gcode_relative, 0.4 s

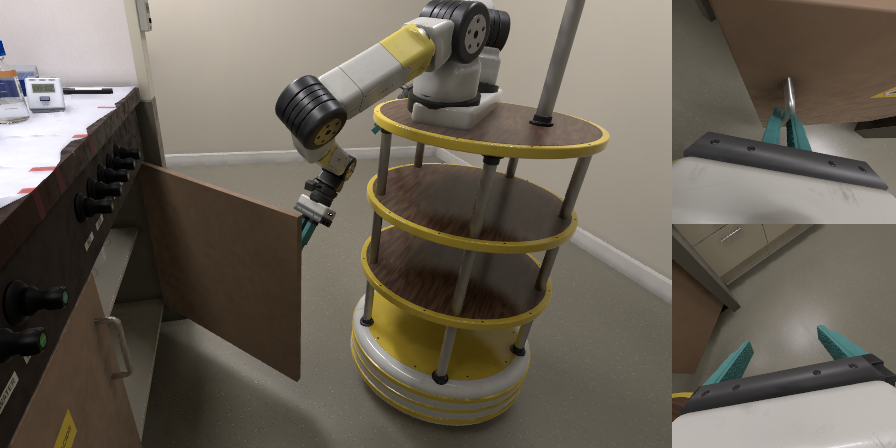R 478 -412 716, 61 24 -75, 32 -95 -3, 110. L 363 353 543, 19 55 -81, 95 -32 0, 12. Camera -164 1113 1102, 42 -78 -46, -87 -49 5

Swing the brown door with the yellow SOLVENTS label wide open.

T1 G91 G1 X-25.0 Y-37.6 Z3.3 A-2.9 B3.8 C-3.5 S110.0
T2 G91 G1 X8.2 Y-92.4 Z0.2 A0.0 B0.0 C2.5 S0.1
